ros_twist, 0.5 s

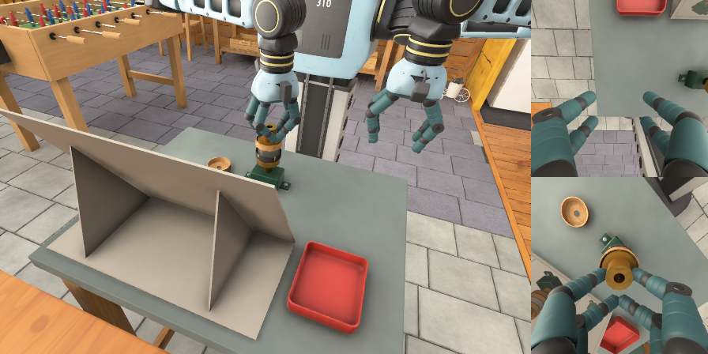R 416 56 145, -1 0 -100, -76 65 1, 26, tips 19 -21 131, 19 21 131, -19 5 127, -19 -8 127. L 380 283 189, 0 0 -100, 11 -99 0, 57, tips 19 37 131, 19 -37 131, -19 -37 131, -19 36 131. Base. Camera 900 278 458, -70 -34 -63, -46 89 3

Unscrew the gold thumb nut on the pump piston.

right_twist: {linear: {x: -0.041, y: -0.003, z: 0.001}, angular: {x: 0.02, y: 0.00, z: 2.20}}
right_gripper: {position: 0.011}
right_thumb: {thumb_x: 0.000, thumb_y: 0.000, thumb_z: 0.000}
right_index: {index_x: 0.000, index_y: -0.002, index_z: 0.000}
right_middle: {middle_x: 0.000, middle_y: 0.000, middle_z: 0.000}
right_ring: {ring_x: 0.000, ring_y: 0.000, ring_z: 0.000}
left_twist: {linear: {x: 0.000, y: 0.000, z: 0.000}, angular: {x: 0.00, y: 0.00, z: 0.00}}
left_gripper: {position: 0.057}
left_thumb: {thumb_x: 0.000, thumb_y: 0.000, thumb_z: 0.000}
left_index: {index_x: 0.000, index_y: 0.000, index_z: 0.000}
left_middle: {middle_x: 0.000, middle_y: 0.000, middle_z: 0.000}
left_ring: {ring_x: 0.000, ring_y: 0.000, ring_z: 0.000}
cmd_vel: {linear: {x: 0.000, y: 0.000}, angular: {z: 0.000}}
